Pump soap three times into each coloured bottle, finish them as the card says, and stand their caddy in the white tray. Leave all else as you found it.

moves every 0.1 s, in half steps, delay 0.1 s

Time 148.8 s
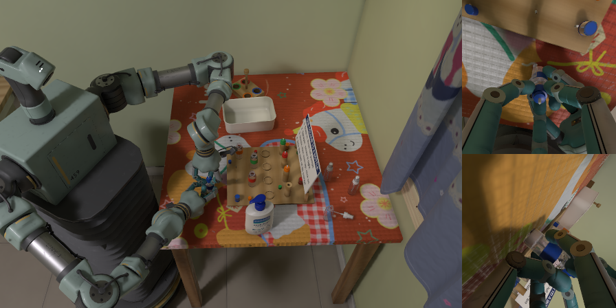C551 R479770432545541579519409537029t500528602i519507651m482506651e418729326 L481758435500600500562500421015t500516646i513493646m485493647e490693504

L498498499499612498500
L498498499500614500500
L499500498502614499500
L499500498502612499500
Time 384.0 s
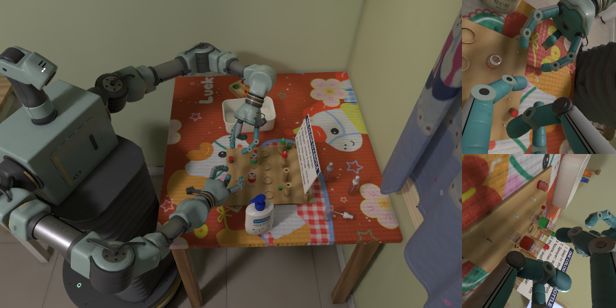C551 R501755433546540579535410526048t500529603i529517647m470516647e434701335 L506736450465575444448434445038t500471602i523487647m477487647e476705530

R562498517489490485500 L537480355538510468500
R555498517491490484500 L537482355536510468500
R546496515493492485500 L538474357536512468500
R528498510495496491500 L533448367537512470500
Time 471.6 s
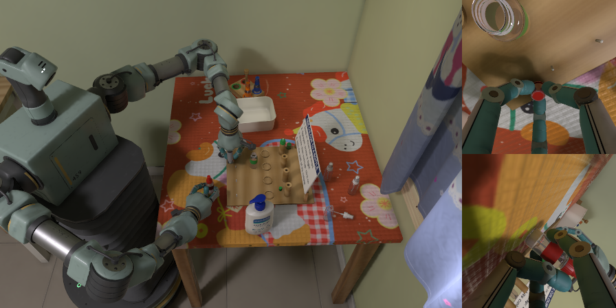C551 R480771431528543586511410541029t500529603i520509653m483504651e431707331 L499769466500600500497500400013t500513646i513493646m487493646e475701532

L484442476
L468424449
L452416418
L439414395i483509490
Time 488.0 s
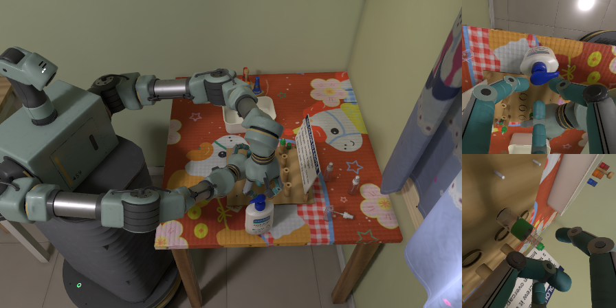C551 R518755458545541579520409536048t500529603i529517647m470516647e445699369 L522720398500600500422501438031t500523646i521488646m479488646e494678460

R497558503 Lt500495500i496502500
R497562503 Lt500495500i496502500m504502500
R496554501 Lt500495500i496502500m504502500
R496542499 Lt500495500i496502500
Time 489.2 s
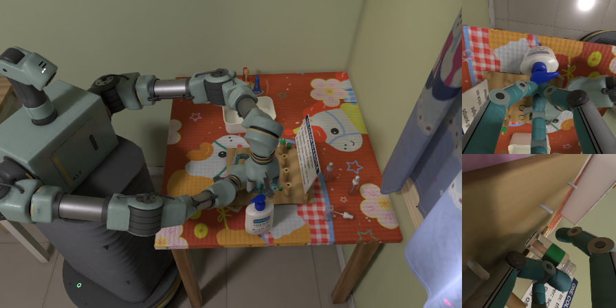C551 R518770458545540580520409535048t500529603i529517647m470516647e443711373 L522720398500600500422501438001t500506647i508495647m492495647e494678460

Ri488493502m513494502 Li497502499m502501499
Ri487493501m513493501 Lt500494497i494504496m505504497
Ri487493499m513493499 Lt500494497i494504496m505503497
Ri483491497m516491497 Li494504496m506504497
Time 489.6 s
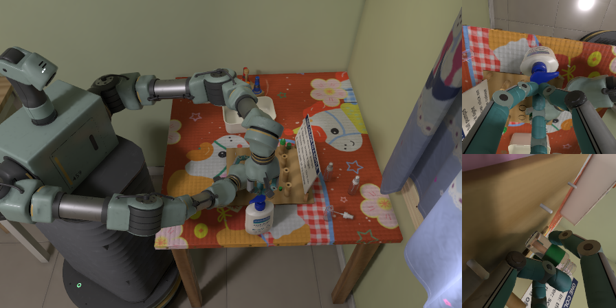C551 R519769458545540580520409535033t500529603i520511649m480511649e443710373 L522720398500600500422501438000t500506647i507496648m493495647e494678460

Ri482491495m518491496
Ri481492494m519492494
hold
hold
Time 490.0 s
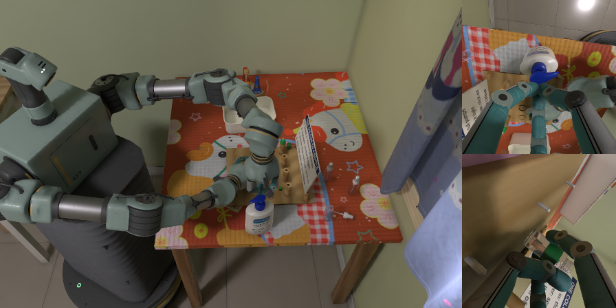C551 R518769458545540580520408535030t500529603i519508652m481508652e443710373 L522720398501600500422501438000t500506647i507496647m493496647e494678460

Lm505503497
Lt500495497i494503497
hold
hold
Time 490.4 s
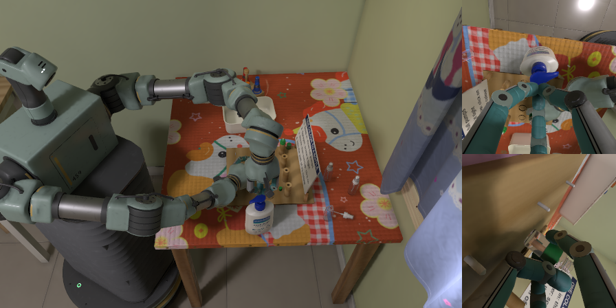C551 R518769458545540580520408535030t500529603i519508652m481508652e443710373 L522720398500600500422501438000t500506647i507496647m493495647e494678460

Lt500496498
R496500499 L496498499500502500500i495503497
R493484498 L496496499500512500500
R486462496 L498494501498526501500
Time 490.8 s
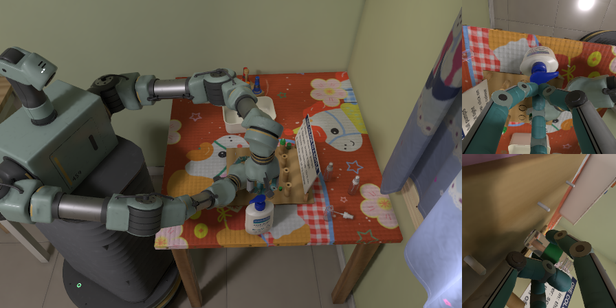C551 R518769458545540580520408535030t500529603i518508652m481508652e444710373 L522720398500600500421501438000t500506647i507495647m493495647e494678460

R459444487496504507500 L498492501498544501500
R425434475494506514500 L496492501498556501500
R391436458490508522500 L496502499500548500500
R371442441489508526500 L496516499500530500500
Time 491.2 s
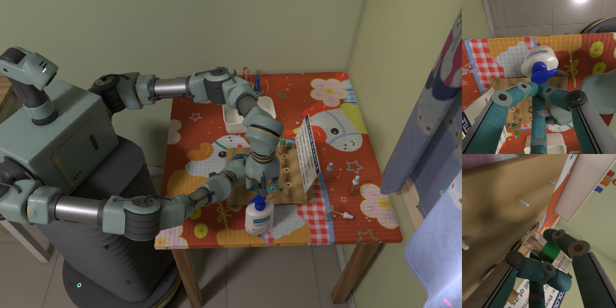C551 R511761456545544578525410537029t500529603i518505651m481505651e443700360 L522720398500600499408500460000t500506647i507495647m493495647e494676461

R374456417486508529500 L496518499m504502498
R390468391485508532500 L496512501
R414482369485508532500 Li495502497
R433490353485508532500
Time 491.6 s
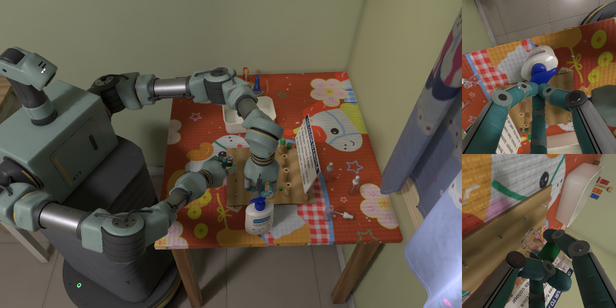C551 R494754443541556572540418541029t500529603i518505651m481505651e439689346 L522722398500600500405500468000t500506647i507495647m493495647e494678461

R451494346485510532500 Lm504502497
R464492341482510531500
R489484361485510527500e472360561 Lt500497497
R512478388486508523500e482410549 Lt500497498
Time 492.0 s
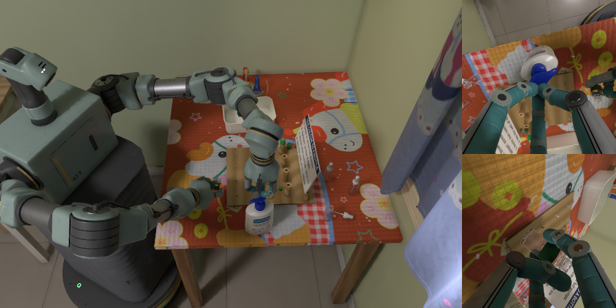C551 R484754415532570563557432546029t500529603i518505651m481505651e430659343 L522722398500600500405500468000t500506647i507495647m493495647e494678462

R529474410489506518500e488458522 L498498499t500497498m504503498
R538476419489504518500e494488500
R559470417487506519500e503508495
R577464416485506519500e513522502
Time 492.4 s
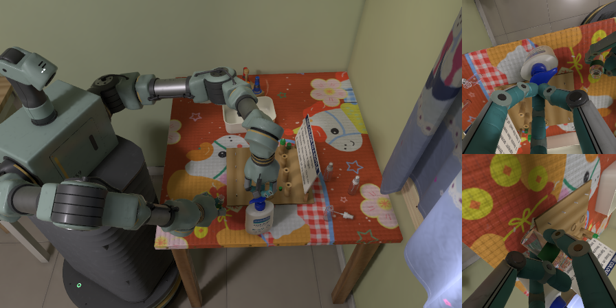C551 R488750401527576559565440548029t500529603i518505651m481505651e428653345 L522723398500600499405500468000t500506646i507495647m493495646e494678461

R576470435486506517500e520532511
R564478462491506513500
R538488486496504507500
hold
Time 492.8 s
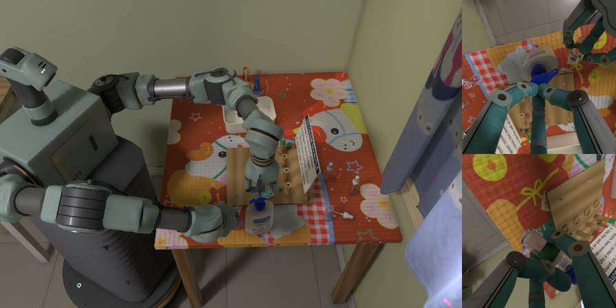C551 R500746390521583552571451550029t500529603i518505651m481505651e431656346 L522723398500600500405500468000t500506646i507495647m493495647e494678461

R502496499
hold
hold
hold
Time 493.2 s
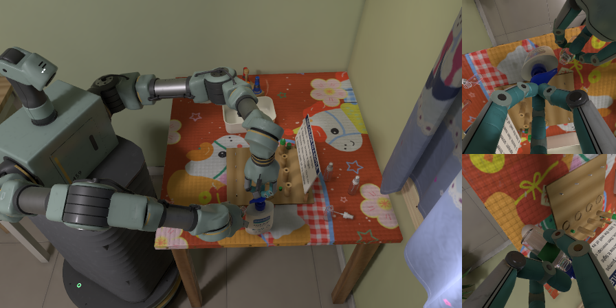C551 R503745389520583552573452549029t500529603i518505651m481505651e432658348 L522722398500600499405500468000t500506646i507495647m493495647e494678461

hold
Lt500497498
R498498501
hold
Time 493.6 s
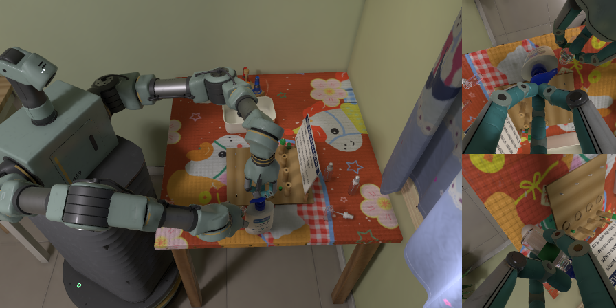C551 R503745389520583552573452549029t500529603i518505651m481505651e432658348 L522723398500600499405500468000t500506646i507495647m493495647e494678461

hold
hold
hold
R503494503494496508500 L496506501
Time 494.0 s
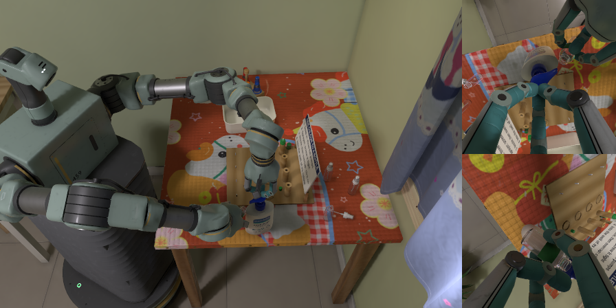C551 R503745389520583552573452549029t500529603i518505651m481505651e432658348 L522723398500600499405500468000t500506646i507495647m493495646e494678461

R509490503490494516500 L496516501
R514488504487492521500 L497524503502500499500
R514490504487494519500 L499524502
R507492502491496513500 L498516501
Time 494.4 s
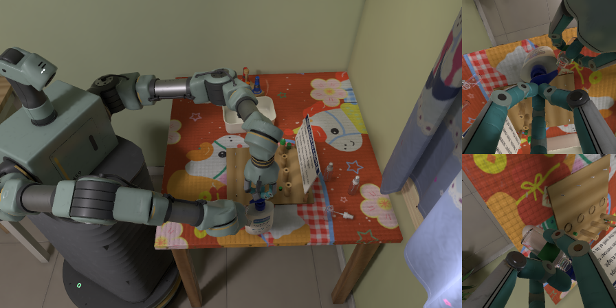C551 R505744390511587548575461554029t500529603i518505651m481505651e435661354 L522725398500600500405500468000t500506646i507495647m493495646e494680462

L496508499
hold
hold
Lm505503498
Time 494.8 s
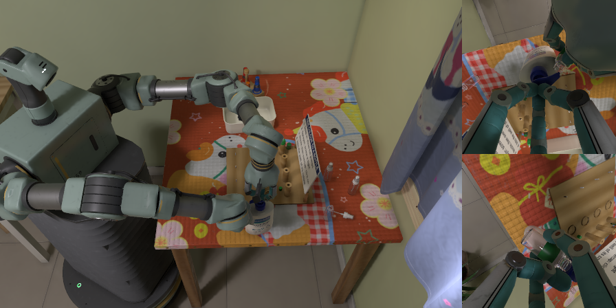C551 R505744390507589545575466556029t500529603i518505651m481505651e436662356 L522727398500600500405500468000t500506646i507495647m493495646e495681462

hold
R497496497
R496494495
R494492494
